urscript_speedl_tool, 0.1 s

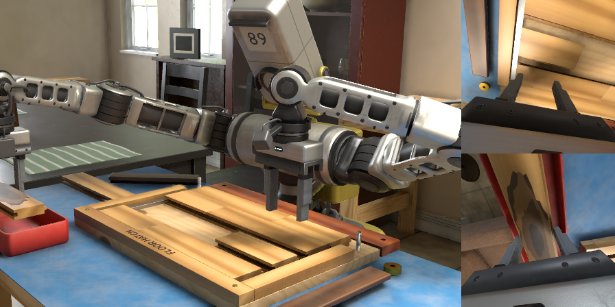R -442 355 1139, 0 100 0, 75 0 67, 62. L 98 331 983, 0 100 0, -67 0 75, 60. Base. Camera 1287, 0 23 97, 100 -1 0

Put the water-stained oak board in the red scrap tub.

speedl(in_tool([0.002, 0.002, 0.111, 0.00, 0.00, 0.00]), a=5) # right
rq_move(136) # right
speedl(in_tool([0.000, 0.000, 0.000, 0.00, 0.00, 0.00]), a=5) # left
rq_move(116) # left
set_base([0.000, 0.000, 0.00])
